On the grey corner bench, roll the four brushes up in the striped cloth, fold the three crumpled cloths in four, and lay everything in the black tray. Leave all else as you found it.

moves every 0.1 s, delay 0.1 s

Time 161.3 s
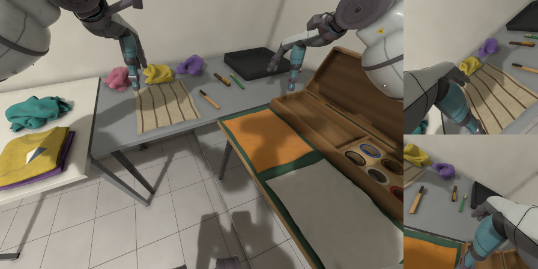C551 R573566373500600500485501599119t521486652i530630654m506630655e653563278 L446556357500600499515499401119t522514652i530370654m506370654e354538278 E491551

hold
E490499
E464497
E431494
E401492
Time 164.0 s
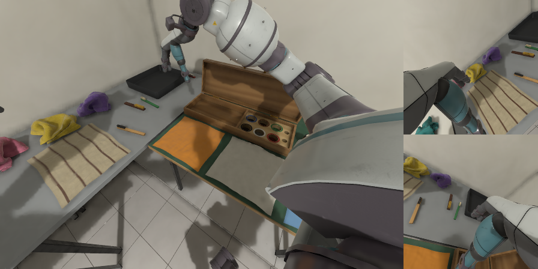C548 R470564393500600501430499571119t521486652i530630654m506630655e591562363 L377554305500600500571500429119t522514652i530370654m506370654e354555194 E455548

R500479500e500478499 L500479501e504487503
R500479500e501478498 L500481500e504487503
R500479500e501477498 L500479500e505487504
R500478500e501476498 L500478500e506488504
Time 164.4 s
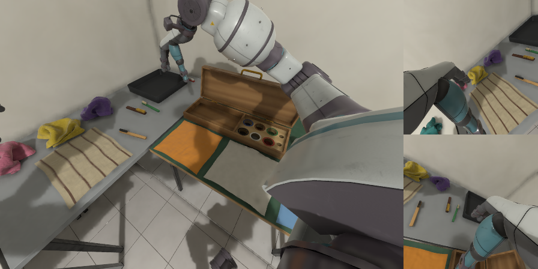C548 R469564394500600501430500571119t521486652i530630654m506630655e590562364 L375554307500600500571500429119t522514652i530370654m506370654e354559197 E455548

R500480500e502475498 L500480500e507489504
R500485500e503477497 L500485500e507492502
R500492500e504482497 L500492501e507498503
R500499500499500500500e502492498 L499499501e506505504
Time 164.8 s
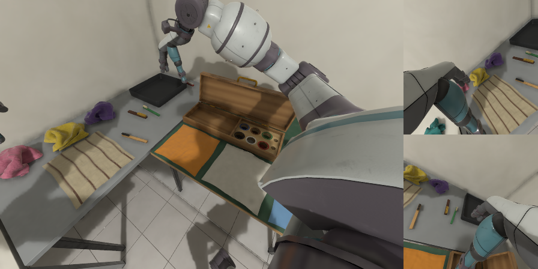C548 R466567397500600500429500571119t521486652i530630654m506630655e588562366 L373557309500600500571500429119t522514652i530370654m506370654e355565201 E455548

Re500499500 L499503501499500499500e503507503
R499501501500500500500
L500498500
hold
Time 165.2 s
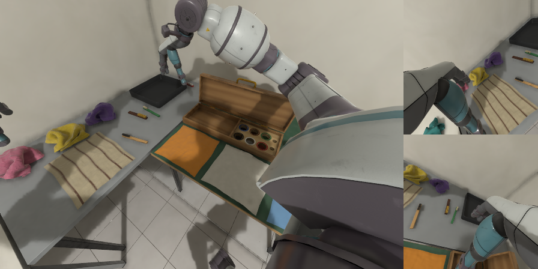C548 R466569397501600500429501571119t521486652i530630654m506630655e588562365 L373559309501600499571499429119t522514652i530370654m506370654e356568202 E455548

hold
R500499499
R498500499499500501500
R496501497497501503500
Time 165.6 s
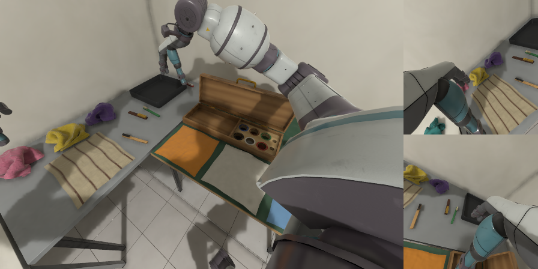C548 R466569397500600500430500571119t521486652i530630654m506630655e588562365 L373559309501600499571499429119t522514652i530370654m506370654e356568202 E455548

R493501495496502505500e503498499
R492502493494502506500e504496499
R490502492493502508500e505498498
R488503490491503509500e506500498
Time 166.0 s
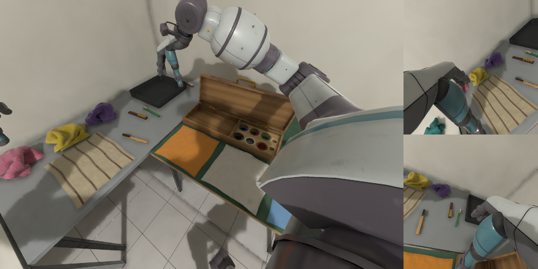C548 R462570394493599493431501573119t521486652i530630654m506630655e589561365 L372559310501600499571499429119t522514652i530370654m506370654e356568202 E455548

R486502489489504511500e508499497
R485502487487505512500e508499497
R484500485485506513500e508498497
R483499484483506514500e508498497
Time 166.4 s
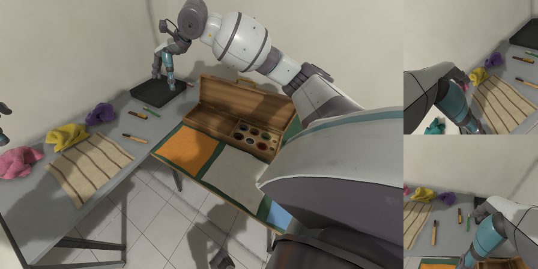C548 R455571388477595477436502577119t521486652i530630654m506630655e591561364 L372559309501600499571499429119t522514652i530370654m506370654e356568202 E455548

R483496484481507515500e510498496
R484495484478509516500e511498495
R484493485475510517500e511497495
R484489487473511517500e512497495
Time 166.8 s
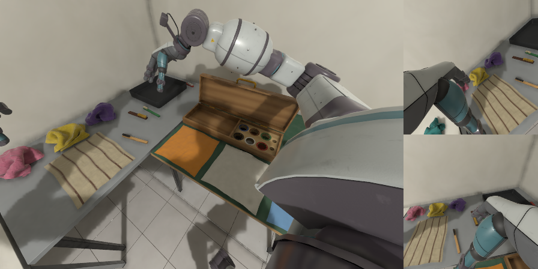C548 R446568380450573453445515582119t521486652i530630654m506630655e596560362 L372559310501600499571499429119t522514652i530370654m506370654e356568202 E455548

R486487489470512517500e511497495
R488484493468513518500e513496494
R490482498466514518500e513496494
R493480503463515518500e512495494
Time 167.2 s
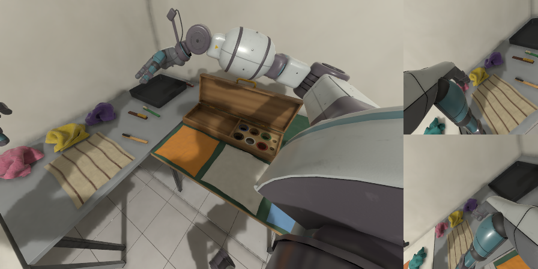C548 R440561376429538441453536580119t521486652i530630654m506630655e600559361 L373559309501600499571499429119t522514652i530370654m506370654e356568202 E455548

R496481509461516517500e512494494
R499480516459516518500e514496493
R503481522458517518500e514495493
R507483527456517519500e511495494
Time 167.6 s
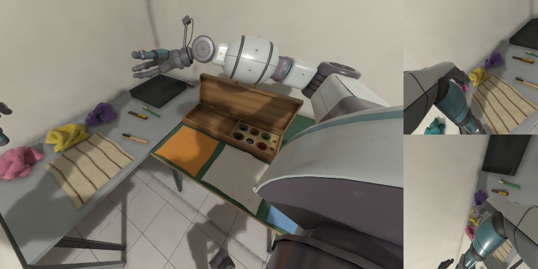C548 R438550381413485453456567560119t521486652i530630654m506630655e605558358 L372559310501600499571499429119t522514652i530370654m506370654e356568202 E455548

R510482531454516520500e509495495
R511484533451515521500
R512484532450514523500
R510486528448513525500
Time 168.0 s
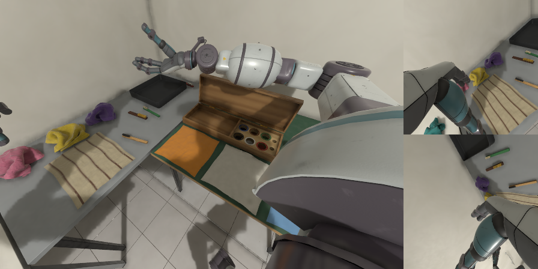C548 R442540397419442501443580518119t521486652i530630654m506630655e609556356 L372559309501600499571499429119t522514652i530370654m506370654e356568202 E455548

R507488524447511526500e497503502
R504490517449508526500e493504504
R500497510450506525500
R497501504451504524500
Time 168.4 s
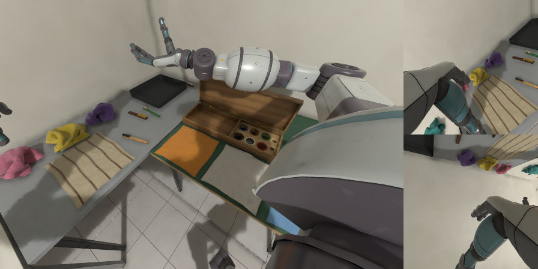C548 R446536409447440560417550476119t521486652i530630654m506630655e608557357 L372559310501600499571499429119t522514652i530370654m506370654e356568202 E455548

R495505499452503523500e485507507
R495511496452504521500
R497515496453505520500
R502518496453507519500e488504505
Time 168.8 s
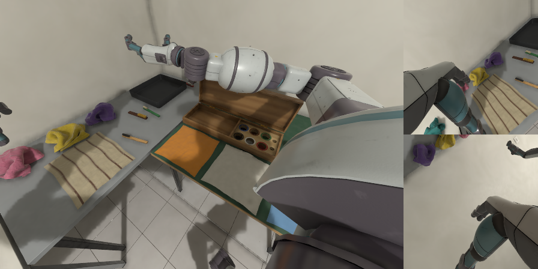C548 R445542409467489594407490466119t521486652i530630654m506630655e600562360 L373558309501600499571499429119t522514652i530370654m506370654e356568202 E455548

R509521499454511518500e492500504
R517520502456514518500e496498502
R523520506459517517500e498497501
R529517508463520515500e502495500
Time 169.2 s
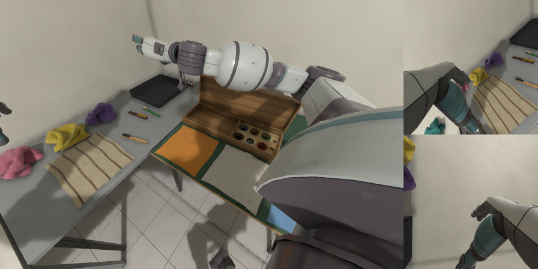C548 R451552410479538590410456498119t521486652i530630654m506630654e599561361 L373558309501600499571499429119t522514652i530370654m506370654e356568202 E455548

R534514509468522513500e504493499
R537512509472523513500e505492498
R538511508474524512500e507493498
R538507507477524511500e506493498
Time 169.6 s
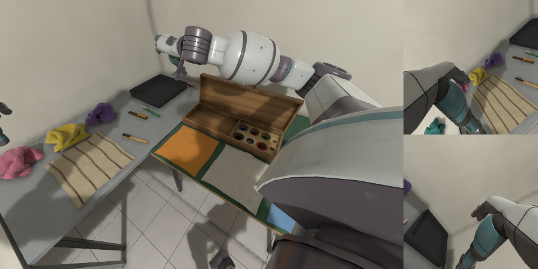C548 R466560412493573568428449547119t521486652i530630654m506630654e601559360 L373559309501600499571499429119t522514652i530370654m506370654e356568202 E455548

R537506505480524510500e506493498
R536504502483523509500
R534503500484522508500
R531502499486521507500
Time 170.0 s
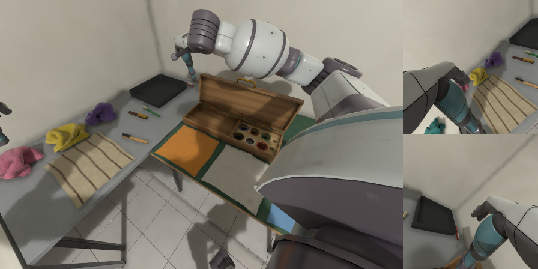C548 R482563412500589545457459581119t521486652i530630654m506630654e605555359 L373558309501600499571499429119t522514652i530370654m506370654e356568202 E455548

R529502498488519505500
R526501497490518504500
R524500496492516504500
R521499496493514503500
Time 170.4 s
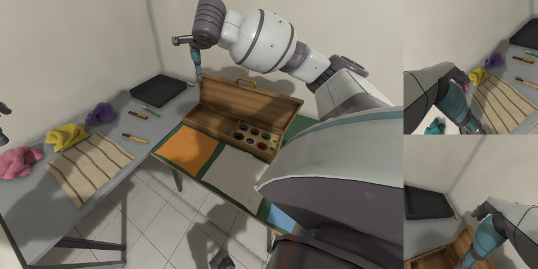C548 R495564410501596527488473596119t521486652i530630654m506630654e607553357 L373558309501600499571499429119t522514652i530370654m506370654e356568202 E455548

R518499497494513502500
R515499497495511502500e500495500
R512500497496508501500
R509499498497506501500
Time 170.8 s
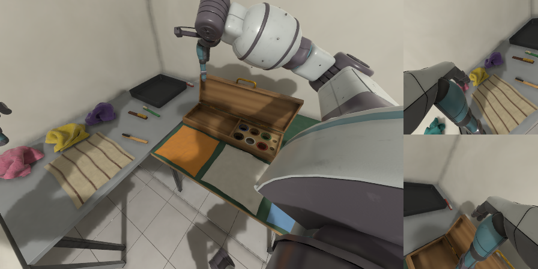C548 R501564408501598520504480598119t521486652i530630654m506630654e608552357 L373558309501600499571499429119t522514652i530370654m506370654e356568202 E455548

R506499499498504501500
R504499499499503500500
hold
hold
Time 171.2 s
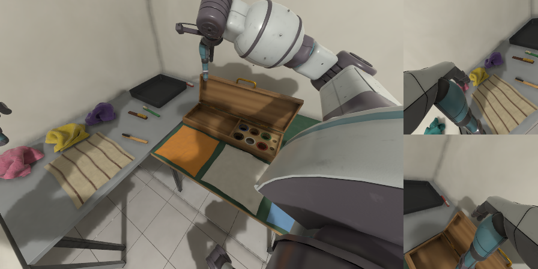C548 R503564407501598517509483598119t521486652i530630654m506630654e609551357 L373558309501600499571499429119t522514652i530370654m506370654e356568202 E455548

hold
B504501502
B513502507
R498501501 B526505514
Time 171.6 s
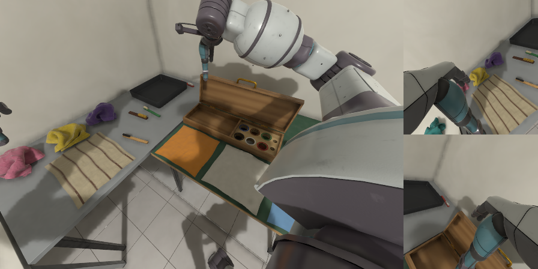C548 R503563407501598518509482598119t521486652i530630654m506630654e609551357 L372558310501600499571499429119t522514652i530370654m506370654e356568203 E455548

B539507521
B550510527
B558511531
B562513533
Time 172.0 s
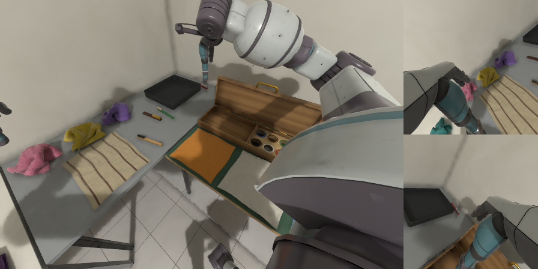C548 R503564407501598517509483598119t521486652i530630654m506630654e613551354 L372558309500600499571499429119t522514652i530370654m506370654e358568202 E455548

B562513534
B560512533
B556511531
B548510526
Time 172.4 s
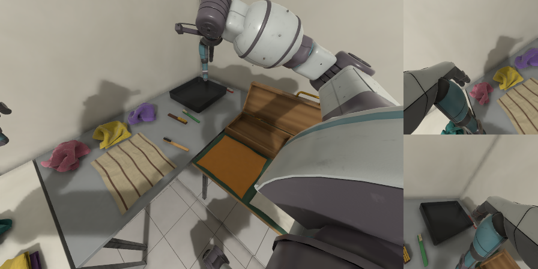C548 R503564407502598517509483598119t521486652i530630654m506630654e613551354 L373558309501600499571499429119t522514652i530370654m506370654e359568202 E455548

B538508521
B526505514
B512502507
hold
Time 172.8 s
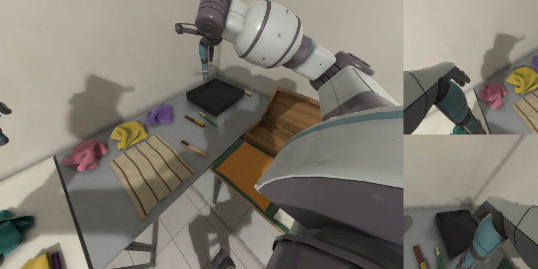C548 R503564407502598517509483598119t521486652i530630654m506630654e611551356 L373559309502600499571498429119t522514652i530370654m506370654e358568202 E455548

hold
hold
hold
L497503501500500500500
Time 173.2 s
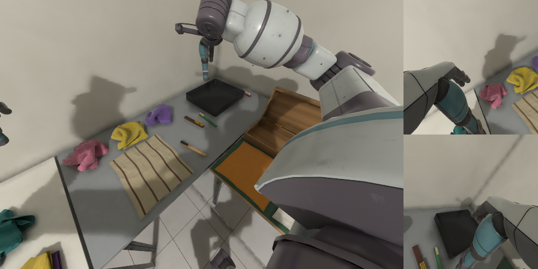C548 R503564407501598518509482598119t521486652i530630654m506630654e608551357 L372558310501600499571499429119t522514652i530370654m506370654e355568203 E455548

L498501501
hold
hold
hold
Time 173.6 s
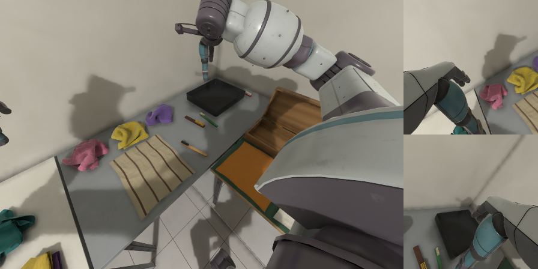C548 R503564407502598517509482598119t521486652i530630654m506630654e608551357 L373558309501600499570499429119t522514652i530370654m506370654e356568202 E455548

hold
R504501507500502500500t500502501i500498501m500498500
R511502515499503500500t500505501i500494501m500494500
R519504523499505500500t500508501i500492501m500491500
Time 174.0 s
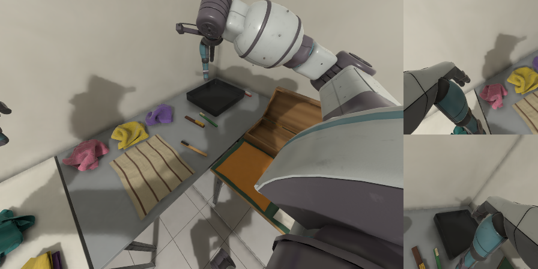C548 R505564409502598517511483598119t522488652i530628654m506629654e609551357 L373558309501600499570499429119t522514652i530370654m506370654e356568202 E455548

R523506529499507501500t500510501i500491500m500490500
R525508532499507501500t500510500i500491500m500490500
R525509532499507500500t500511500i500490500m500489500
R524509531499508500500t500510500i500490500m500489500
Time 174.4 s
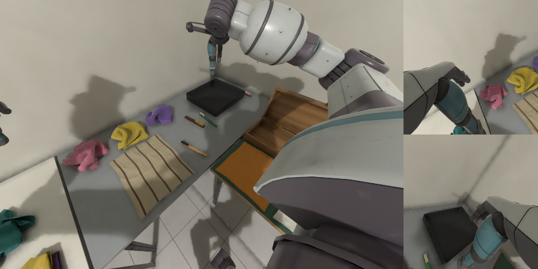C548 R514567421503599515520485597094t522501653i530615655m506616654e613548354 L373558309501600500570499429119t522514652i530370654m506370654e356568202 E455548

R523510530500508500500t500511500i500490500m500489500
R523511530500507501500t500511500i500490500m500490500
R524512529500507501500t500510500i500489500m500490500
R524513528499508500500t500509500i500489500m500489500
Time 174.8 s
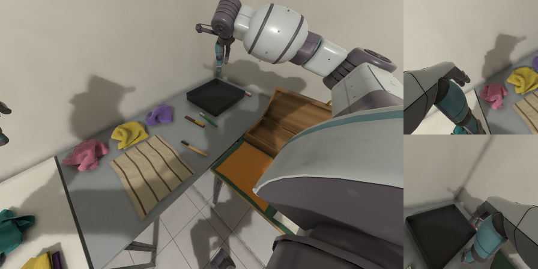C548 R526572436504599513532487594064t522516653i530600655m506600655e616547352 L373558309501600500570499429119t522514652i530370654m506370654e356568202 E455548

R523514528499508500500t500509500i500489500m500489500
R522515528499507500500t500509500i500495500m500495500
R522515527500507500500t500502500i500496500m500495500
R523515526500507500500t500503500e500500500
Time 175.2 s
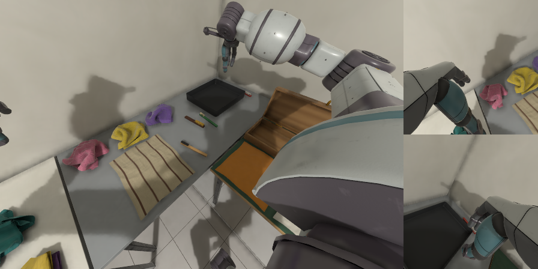C548 R536578447505599510542489590045t522525653i530590655m506591655e615548353 L373558309501600499570499429119t522514652i530370654m506370654e356568202 E455548

R523516526500508500500i500497500m500499500
R523516525499508500500t500509498i500493498m500497499
R521517524499507500500t500502500i500500499m499500500
R522516524500507501500i500502500m500500501
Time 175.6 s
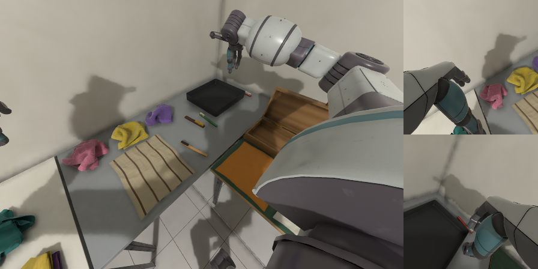C548 R544584457505600508551491585036t522530653i530585654m506587654e614550354 L373558309501600500570499429119t522514652i530370654m506370654e356568202 E455548

R522518523500507501500m500501501
R522519522499507500500
R522520522499507500500
R521521522499507501500
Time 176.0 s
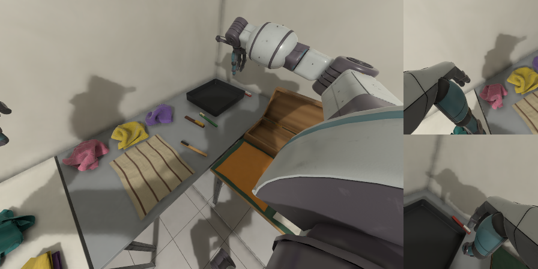C548 R555593468504600505561493579040t522528653i530588654m506588655e610554356 L373558309501600500570499429119t522514652i530370654m506370654e356568202 E455548

R521523521499506501500
R521524521500506501500
R520526521500506501500e490508505
R520528520499507501500
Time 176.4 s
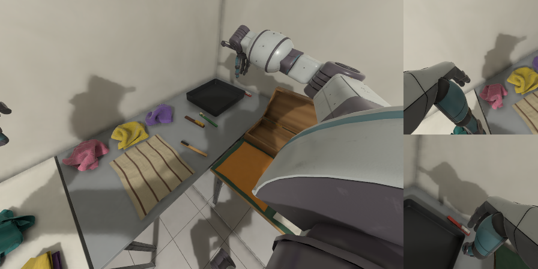C548 R563602476503600503567496574040t522528653i530588654m506588655e607557357 L373558309501600500570499429119t522514652i530370654m506370654e356568202 E455548

R519528520499507501500
R518529519500506501500
R518529519500506501500
R517527516499506501500
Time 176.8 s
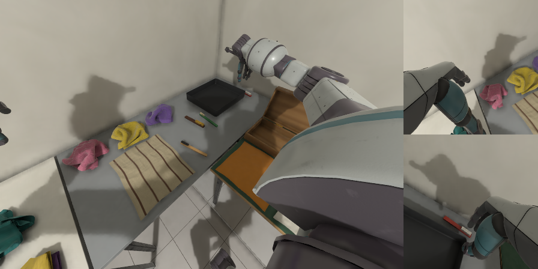C548 R571614484501600501574498567040t522528653i530588654m506588655e601562359 L373558309501600499570499429119t522514652i530370654m506370654e356568202 E455548

R513523513500505500500
R510517510500504500500
R506512507
R503506504
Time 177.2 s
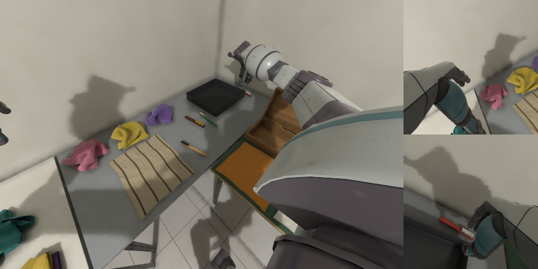C548 R577622489500600499578501562040t522528653i530588654m506588655e593566362 L373558309501600499570499429119t522514652i530370654m506370654e356568202 E455548

hold
R501500500
hold
R501500500
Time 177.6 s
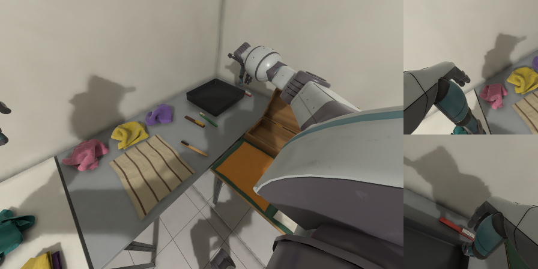C548 R577624490500600500578500562040t522528653i530588654m506588655e592567363 L373558309501600499570499429119t522514652i530370654m506370654e356568202 E455548

R507500501500499500500
R514502500500497500500
R522504500501495500500
R526507499501493500500
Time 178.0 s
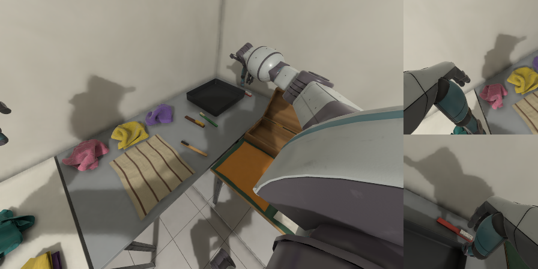C548 R581624490500600500577500564040t522528653i530588654m506588655e594567362 L373558309501600499570499429119t522514652i530370654m506370654e356568202 E455548

R525510499500493500500
R519512500500493501500
R513513501500494500500
R507515501500495500500
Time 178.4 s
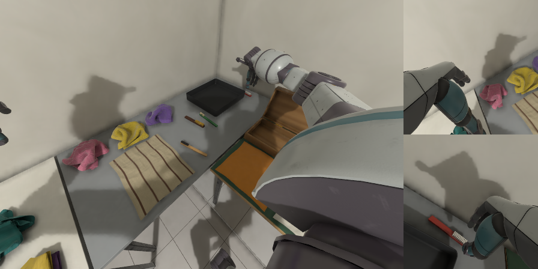C548 R591629490500600500570500572040t522528653i530588654m506588655e601566359 L373558309501600500570499429119t522514652i530370654m506370654e356568202 E455548

R503520500
R502522500501499500500e499504499
R502523500501499500500e498504500
R501520500
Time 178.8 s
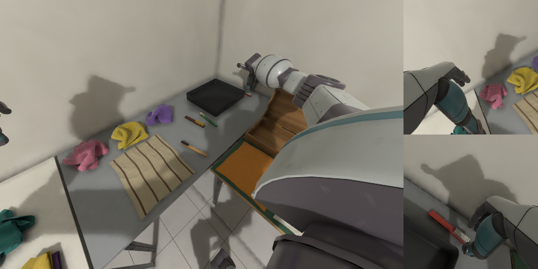C548 R592637490500600500567499574040t522528653i530588654m506588655e601568358 L373558310501600499570499429119t522514652i530370654m506370654e356568202 E455548

R501520499
R500520499
R500519501
R503506504499500500500 L505500506 B500500500
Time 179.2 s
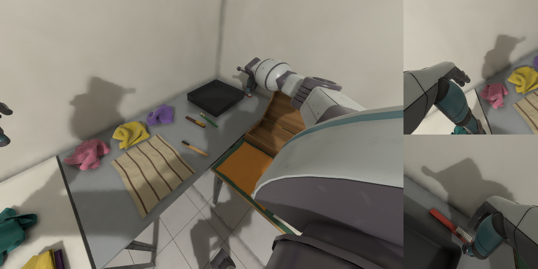C548 R594640492500600502567498574040t522528653i530588654m506588655e602570360 L373559310501600500571499429119t522514652i530370654m506370654e357568204 E455548

R503505504 B500500500
hold
L504497506
hold
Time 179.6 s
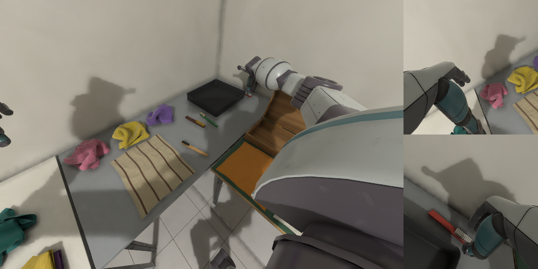C548 R594639492500600502567498574040t522528653i530588654m506588655e601569359 L373559310501600500570499429119t522514652i530370654m506370654e357569203 E455548

R501502503500500500500
R500499504
R500498504
R499498503
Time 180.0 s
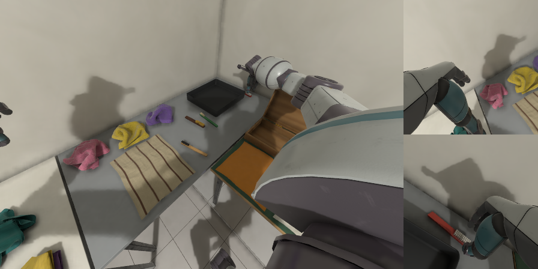C548 R593637492500600503567498574040t522528653i530588654m506588655e601568359 L372559310501600500570499429119t522514652i530370654m506370654e356568203 E455548

hold
hold
hold
hold
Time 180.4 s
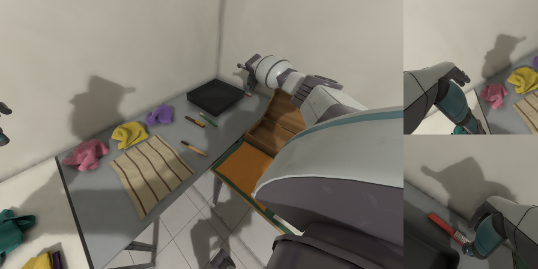C548 R592637492500600502567498574040t522528653i530588654m506588655e600568358 L372559310501600499570499429119t522514652i530370654m506370654e356568202 E455548

R500500500
Re501493501
Re502488502
Re502487502
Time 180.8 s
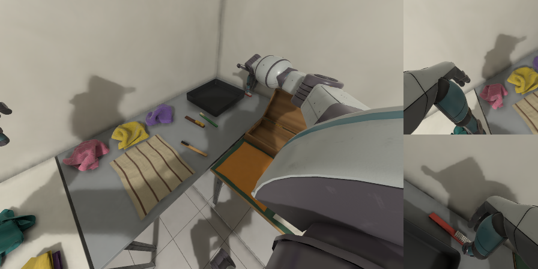C548 R592637492500600502567498574040t522528653i530588654m506588655e600567358 L372559310501600499570499429119t522514652i530370654m506370654e356568202 E455548

Re501488502
Re501488502
R500500501e500488502
Re499489502
